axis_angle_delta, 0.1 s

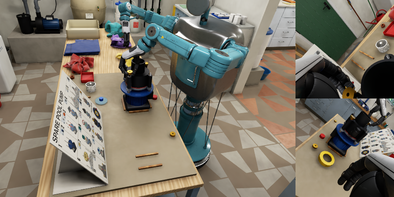R 347 -389 214, 0 0 -100, 51 86 0, 31, tips 15 23 125, 24 70 126, 6 70 125. L 557 20 255, -1 -1 -100, -87 50 1, 19, tips 15 -29 124, 24 -62 126, 7 -63 125. Base. Camera 995 765 735, -48 -65 -59, -83 56 7

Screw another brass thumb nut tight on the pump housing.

right position: 0.0 0.0 0.0; gripper: 3.1; thumb: 0.0 0.0 0.0; index: -0.1 -0.1 -0.1; middle: 0.0 0.0 0.0
left position: 0.1 -0.2 0.0; gripper: 0.3; thumb: 0.2 -1.2 -0.3; index: -0.2 0.7 -0.2; middle: 0.0 0.5 -0.2
base: 0.0 0.0 0.0
